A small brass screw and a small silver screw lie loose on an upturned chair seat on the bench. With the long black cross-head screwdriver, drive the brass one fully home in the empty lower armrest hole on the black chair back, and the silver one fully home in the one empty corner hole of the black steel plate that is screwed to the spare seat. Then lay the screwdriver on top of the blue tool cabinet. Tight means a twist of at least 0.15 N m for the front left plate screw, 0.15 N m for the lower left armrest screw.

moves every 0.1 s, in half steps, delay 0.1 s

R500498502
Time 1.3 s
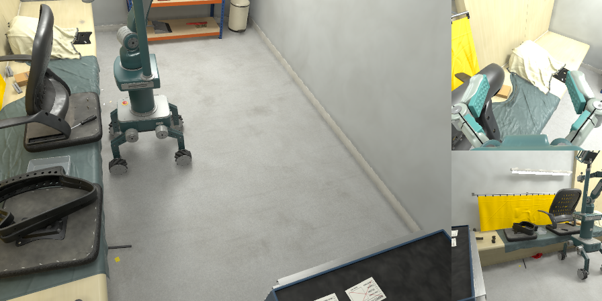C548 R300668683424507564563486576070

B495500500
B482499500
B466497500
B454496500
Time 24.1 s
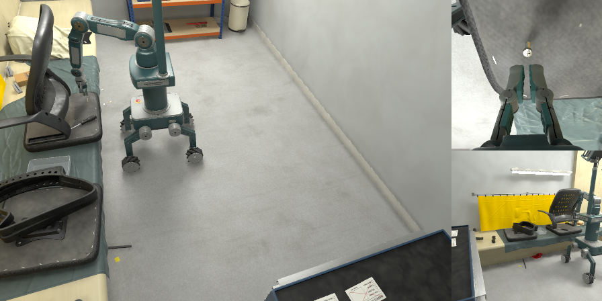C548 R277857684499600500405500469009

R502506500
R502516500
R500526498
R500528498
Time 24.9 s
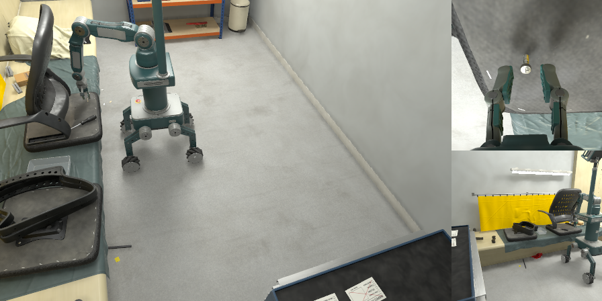C548 R277865683499600500405500469026

R502504502
hold
hold
R500496500498500500481
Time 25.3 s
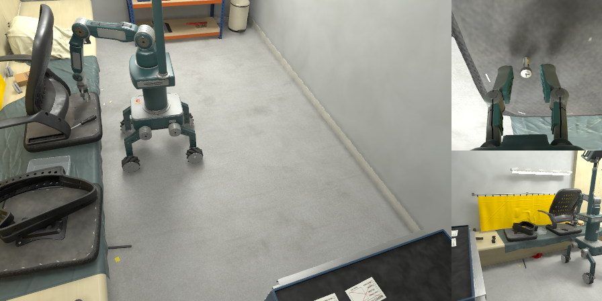C548 R277866684499600500405499469026

hold
hold
hold
hold
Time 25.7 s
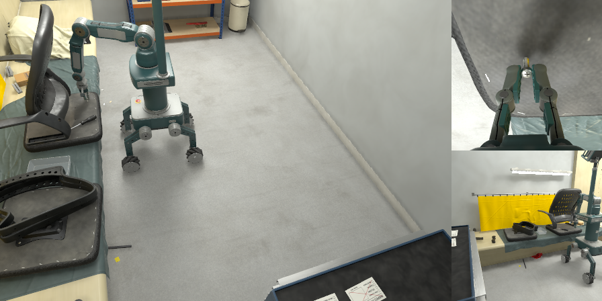C548 R277866683499600500405499469010

hold
R502498500500500500496
hold
hold
R500496500500500500504
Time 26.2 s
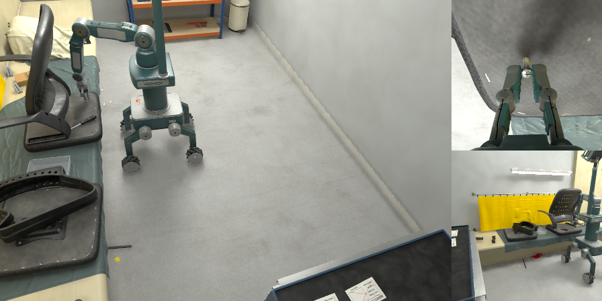C548 R277866683499600500405499469010

hold
hold
R502494502
R502474502
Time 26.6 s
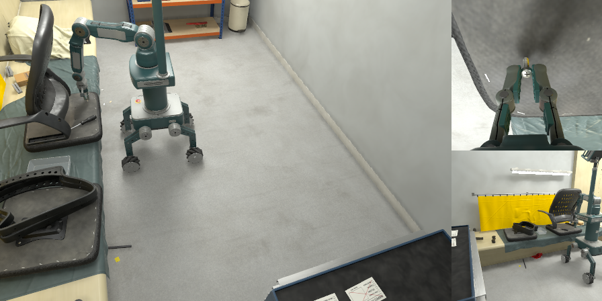C548 R277865683499600500405499469010

R502454500
R500456500
R502468500
R502482502
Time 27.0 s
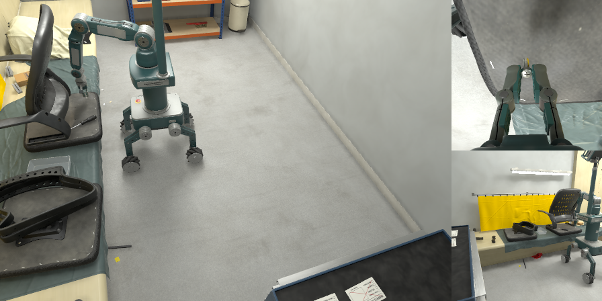C548 R277857683499600500405499469010

hold
hold
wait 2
R506484483501494508500
R512470466500490516500
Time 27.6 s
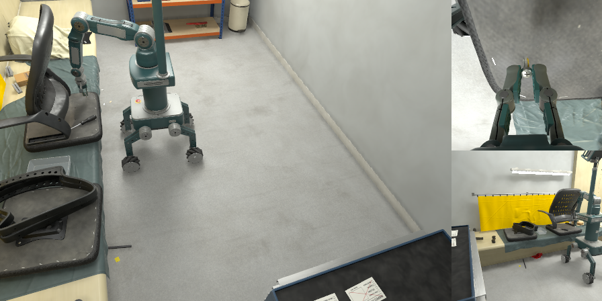C548 R277857684499600500405499469010

R514462456499488520500
R516458455499488522500
R516458452497488525500
R519452441492486531500
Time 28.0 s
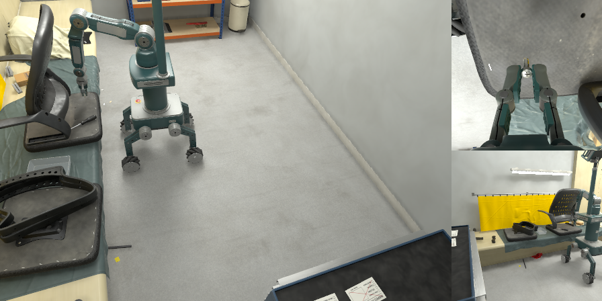C548 R280850675485599499409486461010

R521448429486484534500
R524444422481482537500
R524444422477482537500
R524442422474484536500
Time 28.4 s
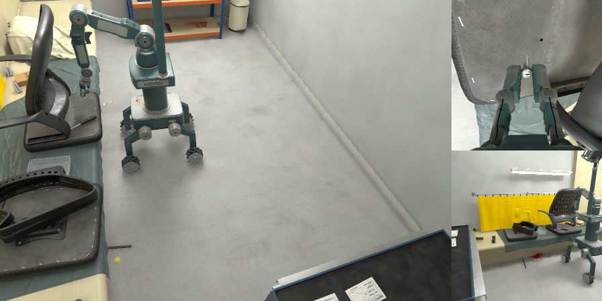C548 R284839660462592487420461454010

R522440422470484534500
R520446437471486528500
R516456452477490521500
R512470466482494514500
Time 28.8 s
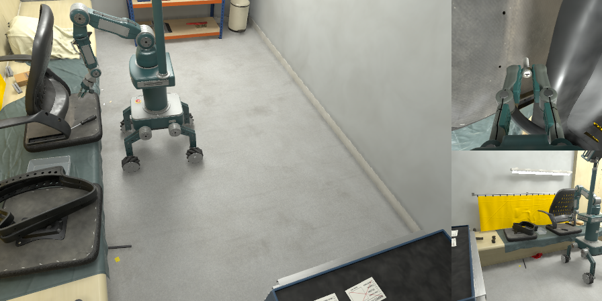C548 R289827644445576466438435456010

R509478477487496510500
R505488489493496507500
R502494498
hold
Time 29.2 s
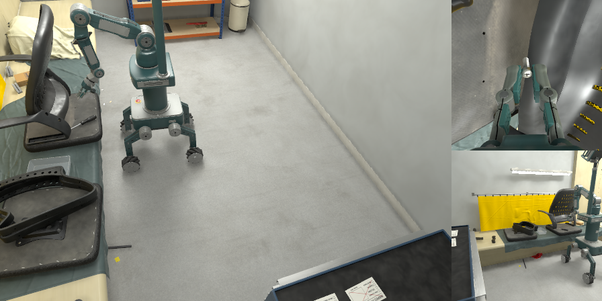C548 R290823638440567456446426460010

hold
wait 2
B501501500
B500505500
B500510500
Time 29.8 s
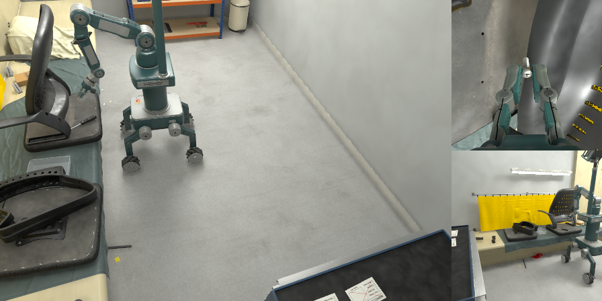C548 R290823638440567456446426460010

B499516501
B500521501
B499526501
B499531502
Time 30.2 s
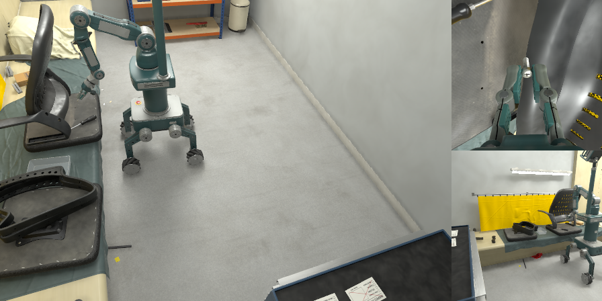C548 R292823633440567456446426461010

B499536502
B499541502
B499544502
B498548502
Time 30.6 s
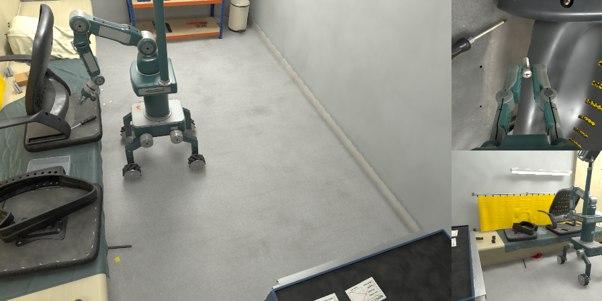C548 R297823615440567456446426460010

B498553502
B498557503
B498560503
B498563503
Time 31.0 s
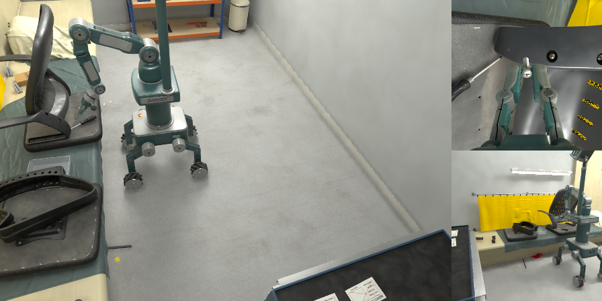C548 R303823595441567455447426460010

B498566503
B498569503
B498571504
B498572504
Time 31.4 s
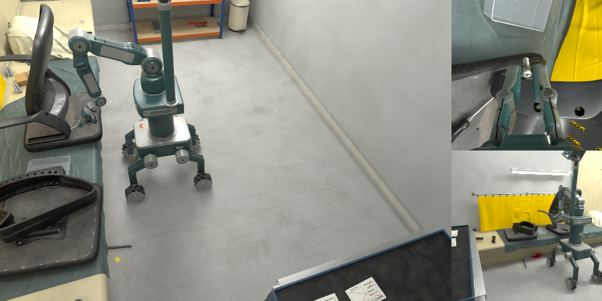C548 R311823567441567455447426459010

B498573503
B498574503
B497575504
B497574504
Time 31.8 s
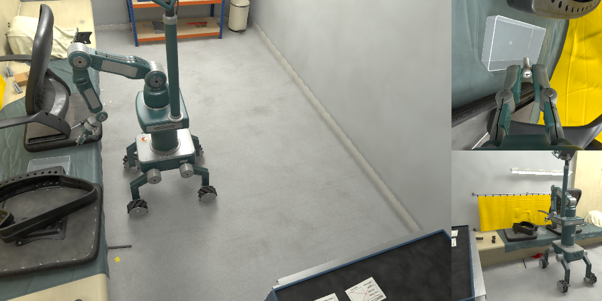C548 R321823535441567454447426459010

B498574504
B498573503
B498573503
B498571503
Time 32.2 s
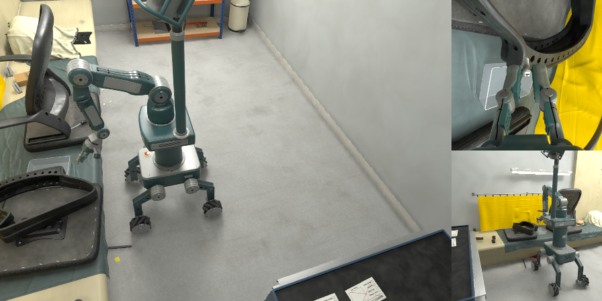C548 R332823503442567454448426458010

B498569504
B498567504
B498565503
B498562503
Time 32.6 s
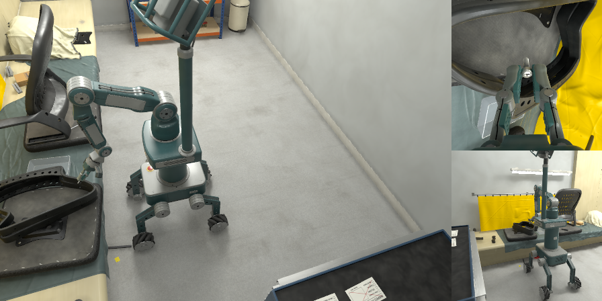C548 R342823473442567453448426457010

B498559503
B498554502
B498551502
B498547502
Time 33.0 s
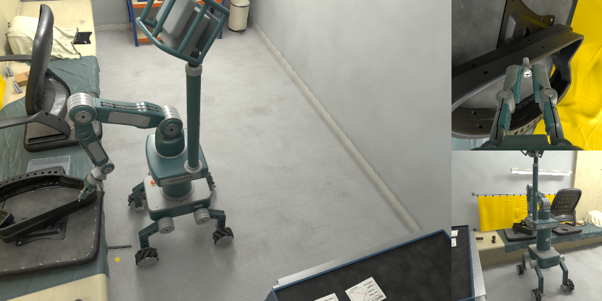C548 R351823447443567453449426457010

B499542502
B499538502
B499533502
B499528502
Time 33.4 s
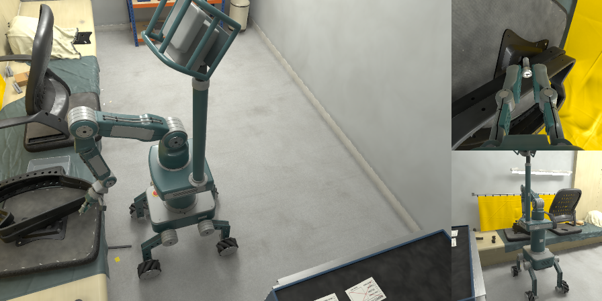C548 R357823429443567452449426457010

B500523501
B500518501
B500512500
B500507500
